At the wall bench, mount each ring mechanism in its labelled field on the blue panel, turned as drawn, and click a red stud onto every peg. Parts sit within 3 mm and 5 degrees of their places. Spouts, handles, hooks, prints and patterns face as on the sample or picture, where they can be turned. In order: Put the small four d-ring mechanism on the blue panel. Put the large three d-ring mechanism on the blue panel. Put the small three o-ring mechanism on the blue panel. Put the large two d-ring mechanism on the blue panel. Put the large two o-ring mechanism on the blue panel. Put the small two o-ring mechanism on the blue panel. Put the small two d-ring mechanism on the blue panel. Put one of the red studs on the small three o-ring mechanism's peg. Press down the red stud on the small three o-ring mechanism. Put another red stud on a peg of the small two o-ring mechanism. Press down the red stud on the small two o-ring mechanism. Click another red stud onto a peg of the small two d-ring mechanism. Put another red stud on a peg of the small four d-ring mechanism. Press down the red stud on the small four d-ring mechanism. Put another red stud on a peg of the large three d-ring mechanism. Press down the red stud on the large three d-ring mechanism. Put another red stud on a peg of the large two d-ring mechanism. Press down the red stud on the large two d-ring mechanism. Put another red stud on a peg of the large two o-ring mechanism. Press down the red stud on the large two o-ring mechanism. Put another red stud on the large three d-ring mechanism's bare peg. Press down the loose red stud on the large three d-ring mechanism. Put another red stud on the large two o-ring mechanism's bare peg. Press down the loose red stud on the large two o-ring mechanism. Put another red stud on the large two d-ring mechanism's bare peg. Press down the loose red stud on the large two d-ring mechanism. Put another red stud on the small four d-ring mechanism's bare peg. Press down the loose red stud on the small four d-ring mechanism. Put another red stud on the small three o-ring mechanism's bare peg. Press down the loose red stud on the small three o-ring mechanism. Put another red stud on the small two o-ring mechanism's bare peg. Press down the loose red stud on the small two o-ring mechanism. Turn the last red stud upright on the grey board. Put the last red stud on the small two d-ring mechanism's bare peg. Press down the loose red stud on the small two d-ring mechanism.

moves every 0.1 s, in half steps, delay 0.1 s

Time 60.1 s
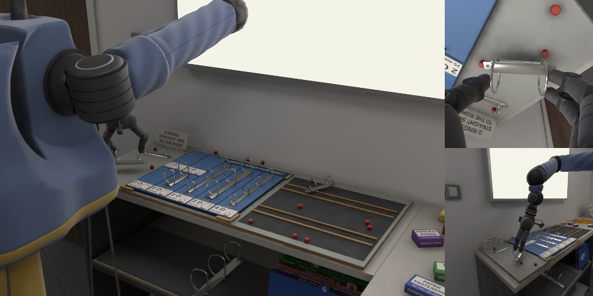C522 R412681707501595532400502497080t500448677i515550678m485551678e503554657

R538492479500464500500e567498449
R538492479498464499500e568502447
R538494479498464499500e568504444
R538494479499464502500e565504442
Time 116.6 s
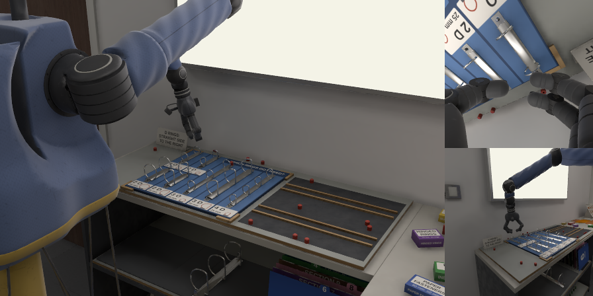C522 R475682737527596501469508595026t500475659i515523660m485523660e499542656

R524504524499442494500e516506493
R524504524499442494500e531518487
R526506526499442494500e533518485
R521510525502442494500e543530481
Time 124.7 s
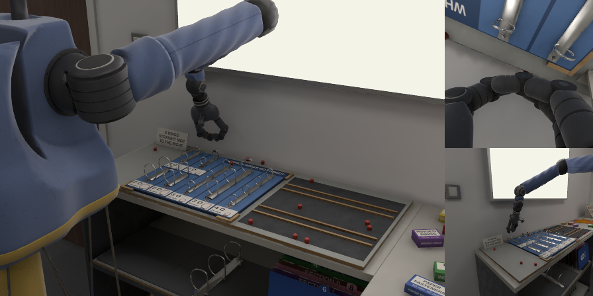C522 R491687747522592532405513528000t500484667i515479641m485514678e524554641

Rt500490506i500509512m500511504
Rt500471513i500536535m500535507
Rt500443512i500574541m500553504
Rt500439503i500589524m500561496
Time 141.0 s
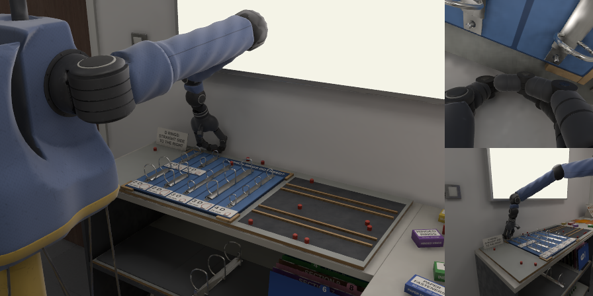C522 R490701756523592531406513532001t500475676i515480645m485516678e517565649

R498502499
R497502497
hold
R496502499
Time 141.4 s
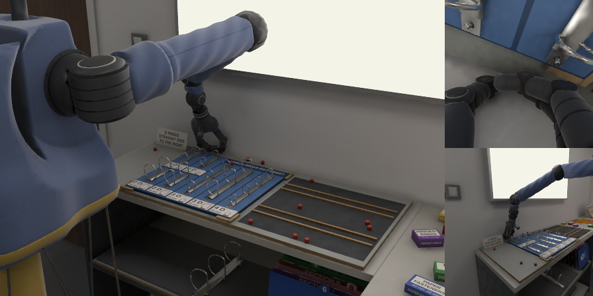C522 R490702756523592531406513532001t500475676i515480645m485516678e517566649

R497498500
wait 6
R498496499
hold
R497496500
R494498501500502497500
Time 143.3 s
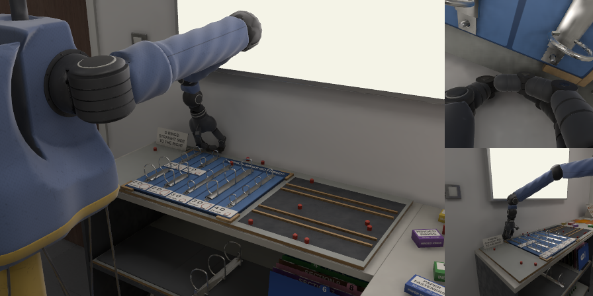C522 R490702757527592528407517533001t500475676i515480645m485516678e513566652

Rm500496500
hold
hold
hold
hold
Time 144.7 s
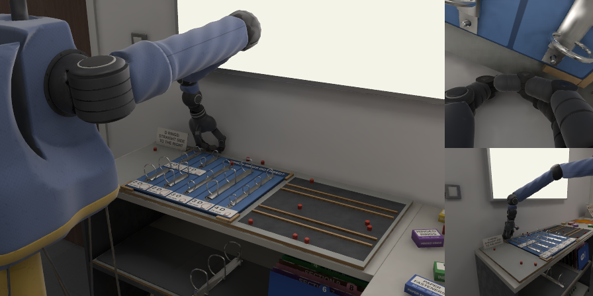C522 R489702756528592528407518531000t500475676i515480645m485512678e513566653

R497496497498496499500
R498498499500496497500
hold
R497496500500500500500
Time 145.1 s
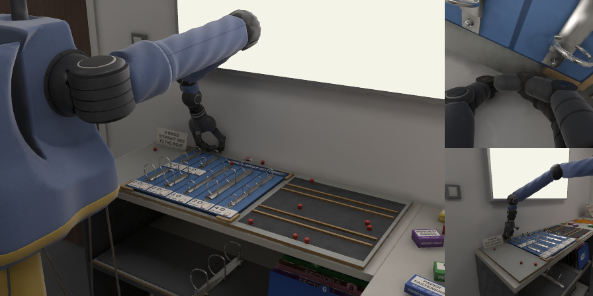C522 R489702756528592528406520528000t500475676i515480645m485512678e512565653

hold
hold
R498498499m500494497
hold
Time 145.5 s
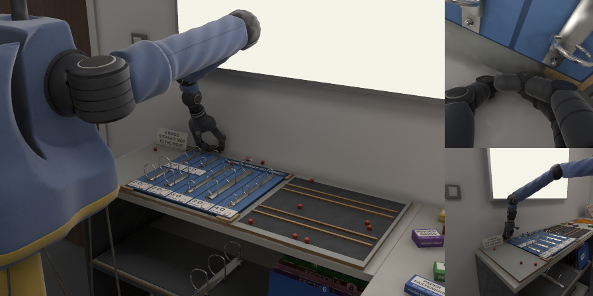C522 R489702756528592528406520528000t500475676i515480645m485512678e512565653

Rm500495498
hold
hold
hold
hold
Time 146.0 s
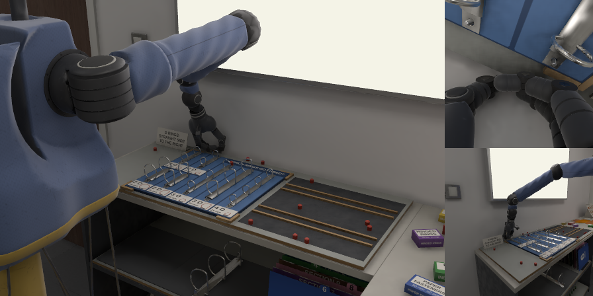C522 R489702756528592528406520528000t500475676i515480645m485506675e512565653

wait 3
R497498500500500497500
R497498500498500496500
R496498499495502496500
R498498499495502496500
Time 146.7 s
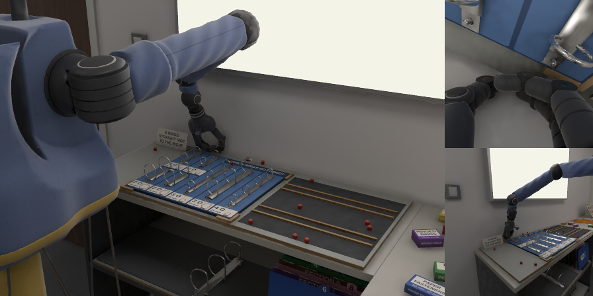C522 R489702756529592527406521528000t500475676i515480645m485506675e511565654

R497498500498502496500
R497498500498502496500
R497500500498502496500
R498500499498500496500
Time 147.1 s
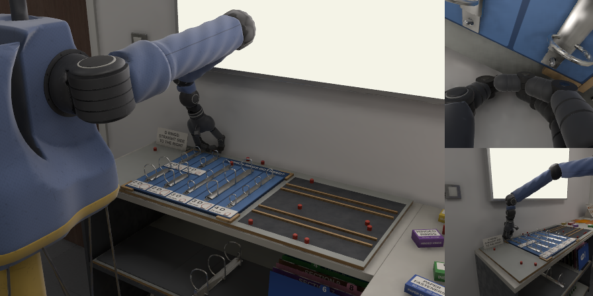C522 R489702756532592525407524529000t500475676i515480645m485506675e508566656

R498498499
R498498499500500500500
hold
hold
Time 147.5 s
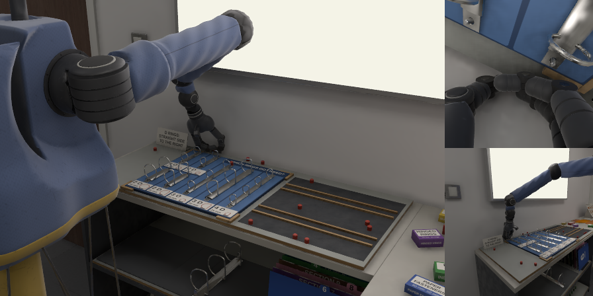C522 R489702756533591524408526529000t500475676i515480645m485506675e507566656

hold
hold
hold
Rm500497498
Rm500496497
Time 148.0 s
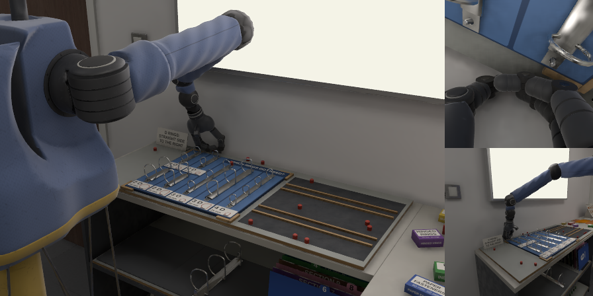C522 R489702756533591524408525529000t500475676i515480645m485506675e508566656

Rm500496497
Rm500498499
hold
Rm500500501
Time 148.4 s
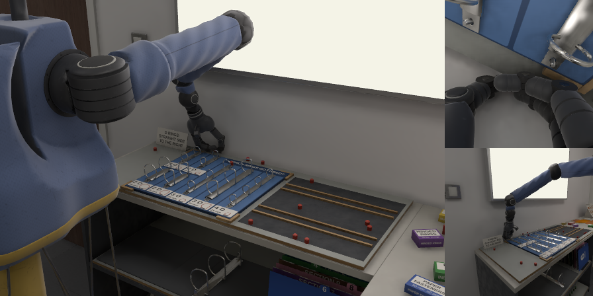C522 R489703756533591524408525529000t500474676i515480645m485503673e508566656

Rm500501502
Rm500502502
hold
Rm500500499
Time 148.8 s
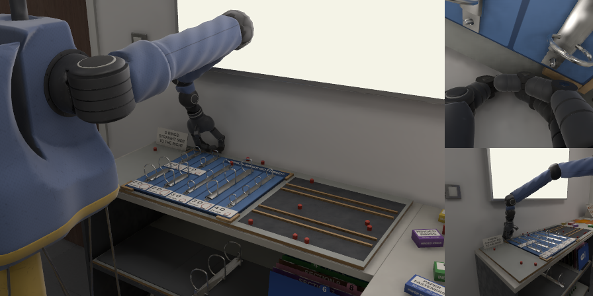C522 R489703756533591524408525529000t500474676i515480645m485505675e507566656

Rm500499498
hold
hold
hold
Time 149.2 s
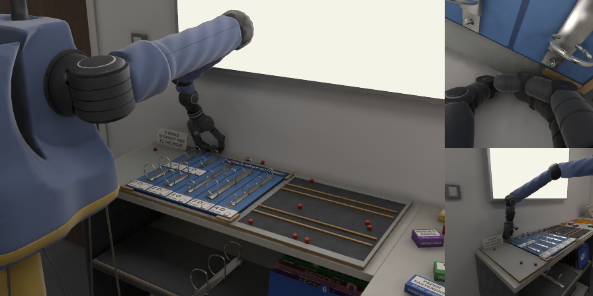C522 R489703756533591524408525529000t500474676i515480645m485504673e507566656

hold
Rm500496497
hold
hold
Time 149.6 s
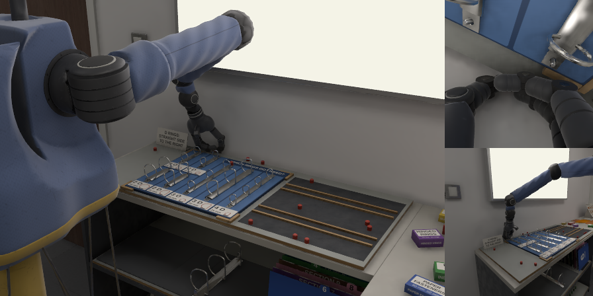C522 R489703756533591524408525529000t500474676i515480645m485502672e507566656

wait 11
Rm500503503
hold
Rm500503503
hold
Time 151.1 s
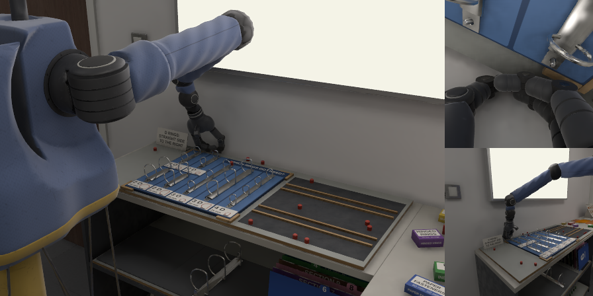C522 R489703756533591524408525529000t500474676i515480645m485503673e507566656

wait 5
R496494499
R496492499
R498488499
R498486499
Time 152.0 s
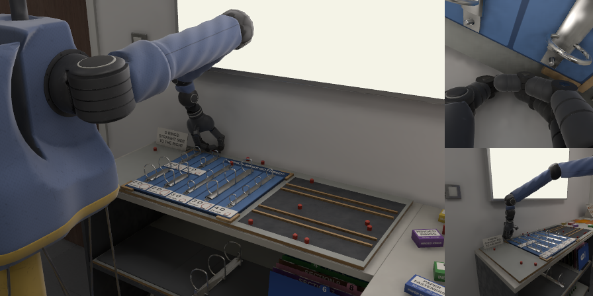C522 R489702756533591524408525529000t500474676i515480645m485504674e507565656

R498482499
R497480500
R497478500
R497476497
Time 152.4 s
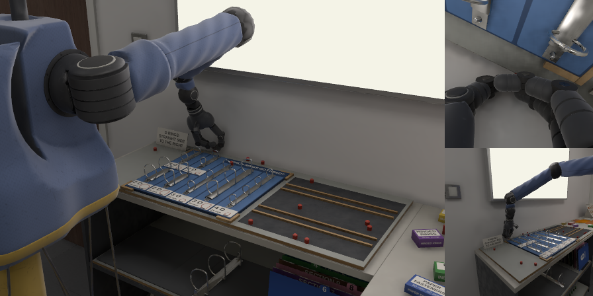C522 R489698756533591524408525529000t500474676i515480645m485504674e508563656

R497474497
R497474497
R497476500
R497480500
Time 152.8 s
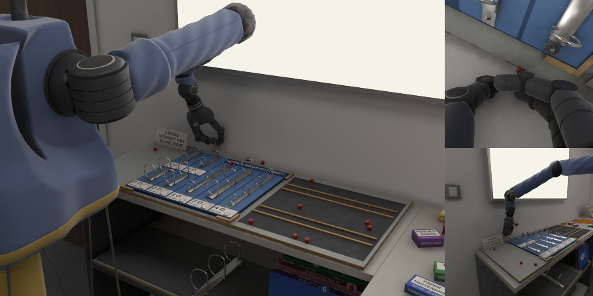C522 R489693756533591524408525529000t500474676i515480645m485504674e509560655

R497486500
R496490499
hold
hold
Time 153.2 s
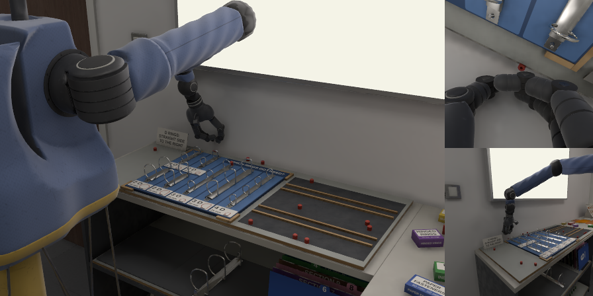C522 R489691756533591524408525529000t500474676i515480645m485504674e509559654

R498498499
hold
Rt500474504i500521524m500514504
R498498499500498500500t500456500i500537533
R498498496502496501500
R501498493503494505500t500476497m500504501
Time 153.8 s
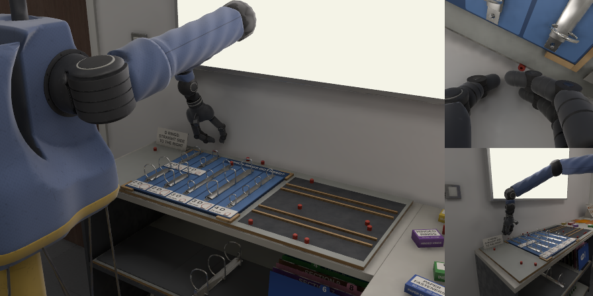C522 R489691756532591524408525529031t500452680i515498667m485513677e509559654

R508496493504492508500t500486498
R511498493504490508500t500493499e533500475
R507498495505488507500t500499499
R507500495505488507500t500505499
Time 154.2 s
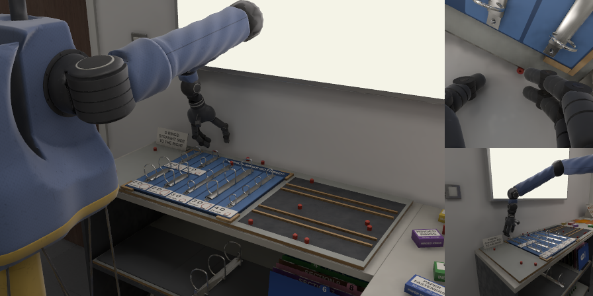C522 R489691754527592527405520525056t500439677i515517678m485517678e515558650

R507500495504488508500t500510500
R504500495504490508500t500511500
R501500496502492507500t500512500
Rt500512500
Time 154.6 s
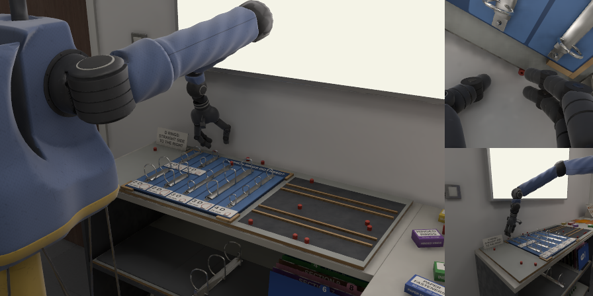C522 R490692753520593532403515519046t500448677i515517678m485517678e521558644

Rt500512500
Rt500512500
Rt500512500
Rt500512500
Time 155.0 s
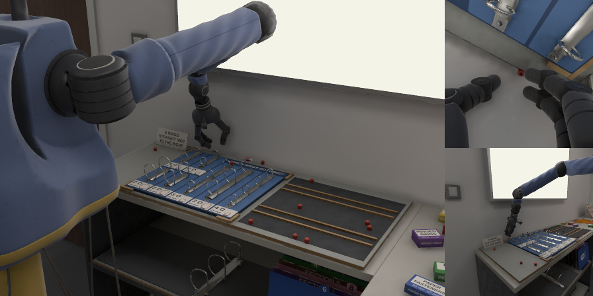C522 R490692753518593532402513517031t500463677i515517678m485517678e523558643

Rt500512500
Rt500501500i500499500m500499500
Rt500500499
Rt500502500i500501500m500501500
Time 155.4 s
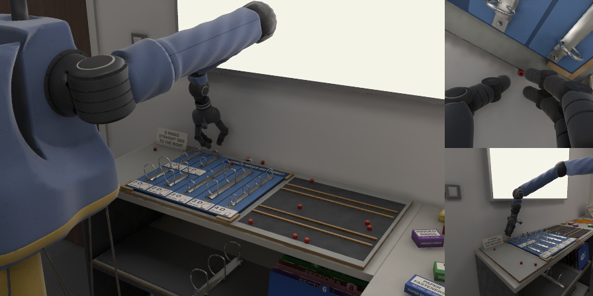C522 R490692752518593532402513517019t500476677i515517678m485517678e523558643

Rt500504500i500499500m500499500
Rt500503500
hold
Ri500501500m500501500
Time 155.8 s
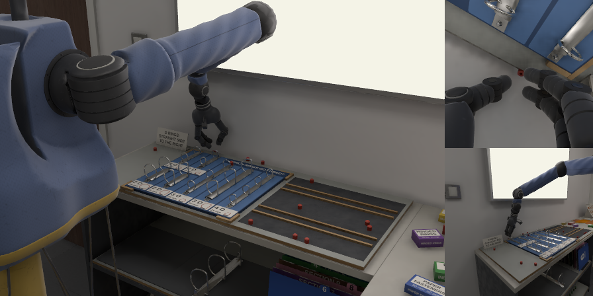C522 R490692753518593532402513517016t500478676i515516678m485516678e523558643

Rt500502500i500500499m500500499
Rt500503500i500501500m500501500
Rt500501500i500499500m500499500
hold
Rt500501500i500501500m500501500
Ri500497499m500502500
hold
Rm500502500
Ri500497499
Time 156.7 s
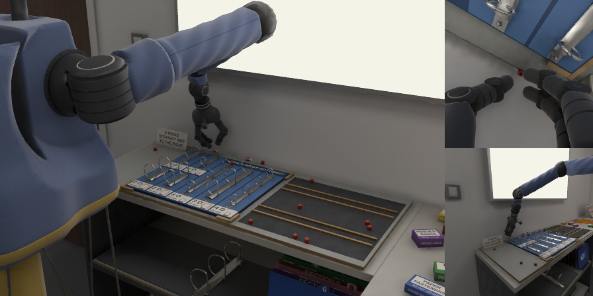C522 R490692753518593532402513517013t500481676i515514677m485517678e523558643

Ri500497499
Ri500497499
Ri500497499
Ri500497499
Ri500497499
Ri500497499
Ri500497499
hold
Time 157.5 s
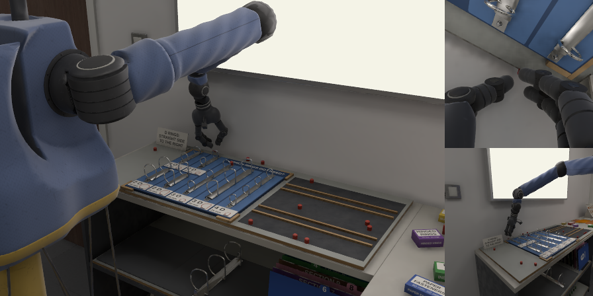C522 R490692753518593532402513517010t500481676i515507675m485519678e523558643

Ri500497498
hold
Ri500497498
hold
Ri500497498
hold
Ri500497498
hold
Ri500497498
hold
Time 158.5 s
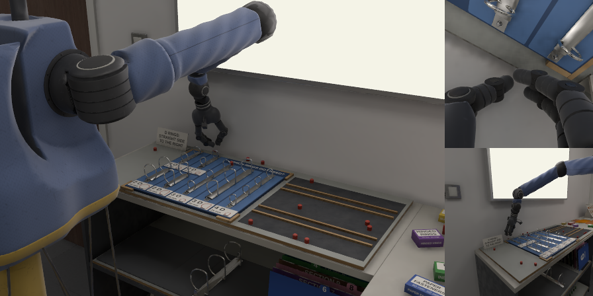C522 R490692753518593532402513517006t500481676i515500670m485519678e523558643

Ri500497498
hold
Ri500497498
hold
Ri500498498
Ri500498498
Ri500498498
Ri500498498
Ri500498498
Ri500498498
Ri500498498
Ri500498498
Ri500498498
Ri500498498
Ri500498498
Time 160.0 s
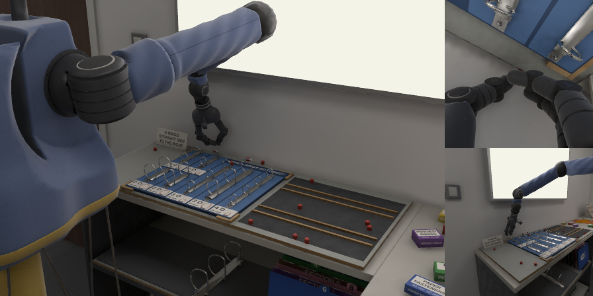C522 R490692753518593532402513517003t500480676i515493663m485519678e523558643

hold
Ri500498498
hold
Ri500498498
hold
Ri500498498
hold
Ri500498498
hold
Ri500498498
hold
hold
Ri500498498
hold
hold
Ri500498498
hold
hold
Ri500498499
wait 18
R497498500500502500500
R499504502500504500500
R499508504500504500500
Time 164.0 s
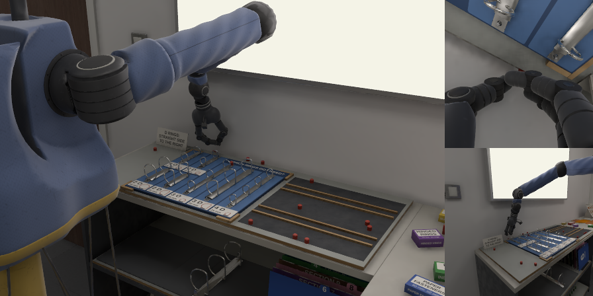C522 R490692753518593532402513518002t500480677i515491660m485519678e523558643

R499508504500506500500
R499506504502506501500
R499506504500506503500
R500508503499506502500
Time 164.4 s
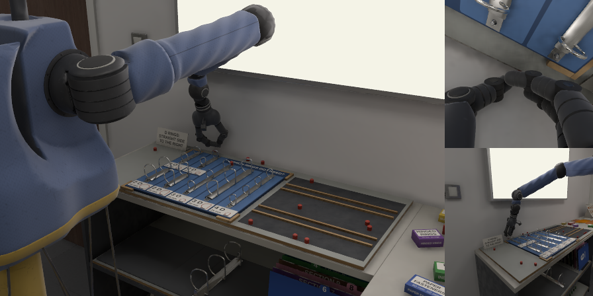C522 R491694754519593532403512522002t500480677i515491660m485519678e522561644

R500508503500506500500
R500508503500504500500
R499506502500502500500
R497506500
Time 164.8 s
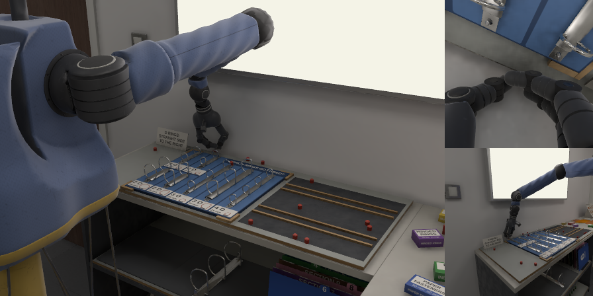C522 R491697755519593531404511525002t500480677i515490660m485519678e521563645

R498504499
R498504499
R497504500
R497504500
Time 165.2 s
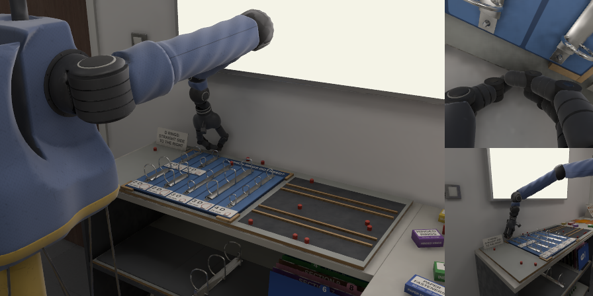C522 R491698755519593531404511526002t500480677i515490660m485519678e521564645

R497504500
R498502499
R498502499
R497502500e495506506
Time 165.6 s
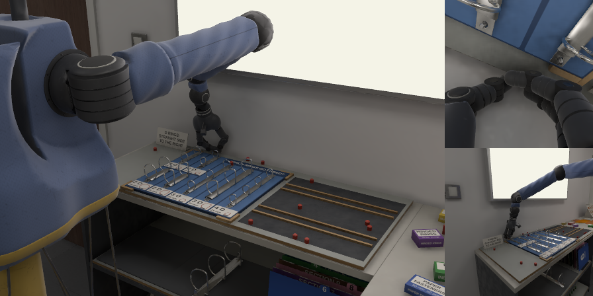C522 R491699755519593531404511526002t500480677i515490660m485519678e521565646

R497502500e495506506
R497502500e496508505
Re497510503
R497500500
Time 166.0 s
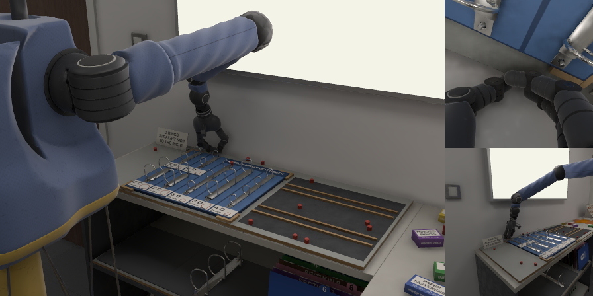C522 R491701755519593531404511526002t500480677i515490660m485519678e521566646

hold
R497500500
hold
hold
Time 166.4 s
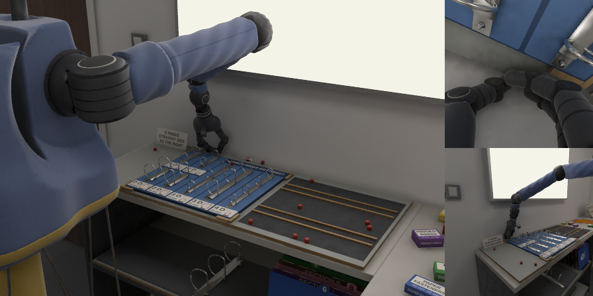C522 R491701755519593531404511526002t500480677i515490660m485519678e521566646

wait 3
R496496499
R493496499500498500500
hold
hold
Rm500499500
hold
hold
Rm500499500
hold
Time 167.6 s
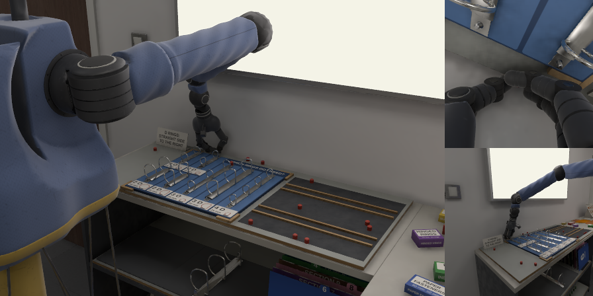C522 R490701755519593531404511525002t500480677i515490660m485517678e521566646

Rm500499500
Rm500499500
hold
Rm500499500
Rm500499500
hold
Rm500499500
Rm500499500
hold
R498498499498498499500m500499500
hold
R497498497500496497500
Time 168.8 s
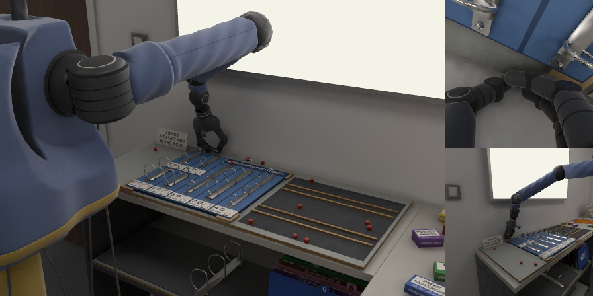C522 R491701755519593530404512524000t500480677i515490660m485515678e520566646

R497498497500496497500
R497498497498496499500
R498498499498496499500
Rm500499500
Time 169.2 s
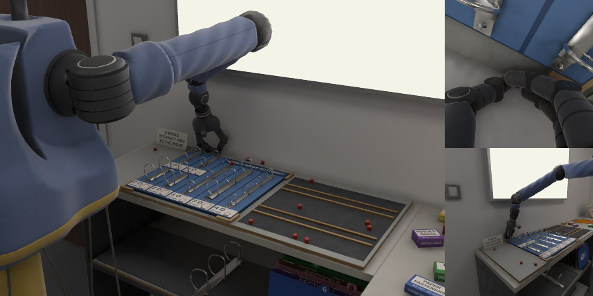C522 R490701755519593530403513521000t500480677i515490660m485514677e520565647

R498498499500502500500
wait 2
Rt500501500
hold
R496496499
Rm500499500
hold
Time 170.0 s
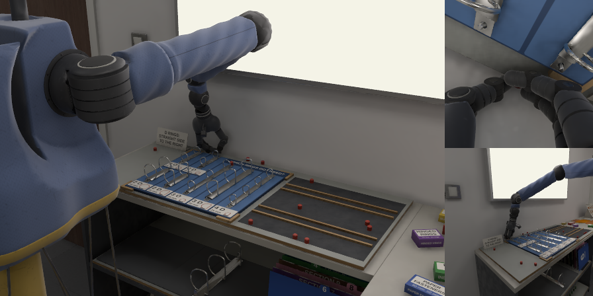C522 R490701755519593530403513521000t500479677i515490660m485513677e520565647

R497498500m500499500
Rm500499500
Rm500499500
Rm500499500
Rm500499500
Rm500499500
Rm500499500
Rm500499500
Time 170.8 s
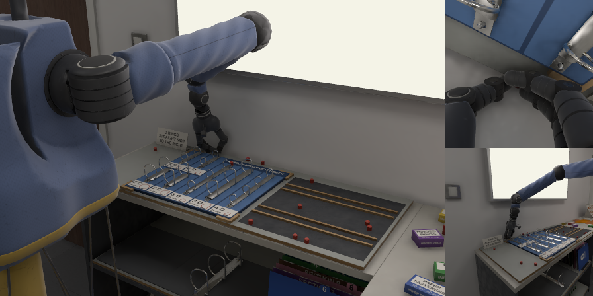C522 R490701755519593530403513521000t500479677i515490660m485511677e520566647

Rm500499500
hold
hold
hold
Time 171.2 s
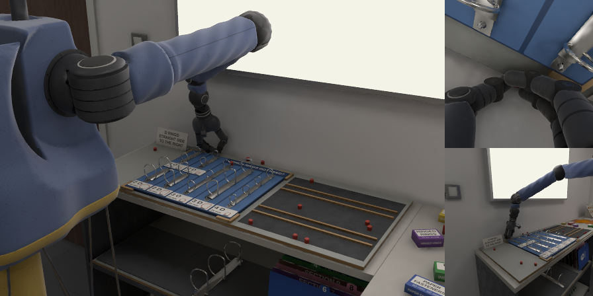C522 R490701755519593530403513521000t500479677i515490660m485510677e520566647

hold
hold
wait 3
Rm500498500
hold
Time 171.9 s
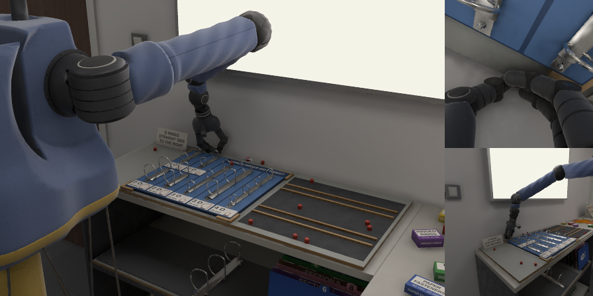C522 R490701755519593530403513521000t500479677i515490660m485510677e520566647

hold
Rm500499499
hold
hold
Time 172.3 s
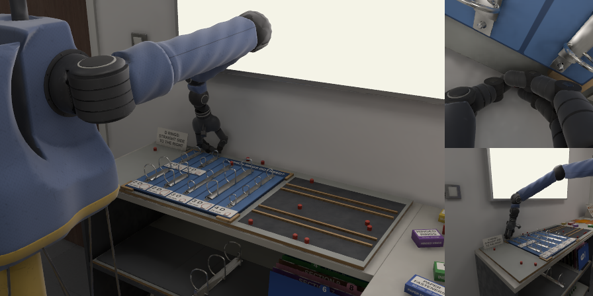C522 R490701755519593530403513521000t500479677i515490660m485509677e520566647

hold
Rm500499500
hold
hold
